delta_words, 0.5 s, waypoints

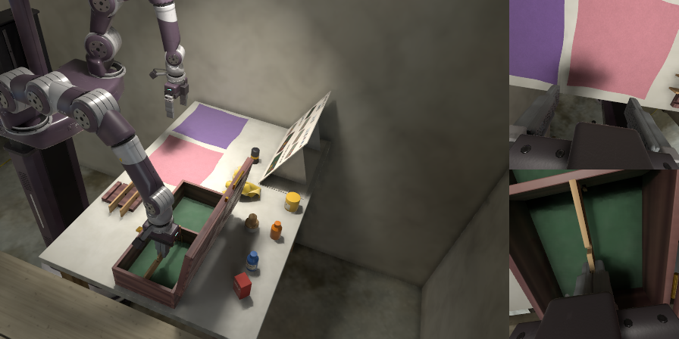R -173 978 712, 0 100 1, 94 0 -35, 5. L -217 849 1303, 1 100 0, -36 0 -93, 94. Base. Camera 1060, 7 66 75, 99 -11 0

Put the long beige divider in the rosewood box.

R down 10 tipaway 0 close 5 L right 0 tipaway 0
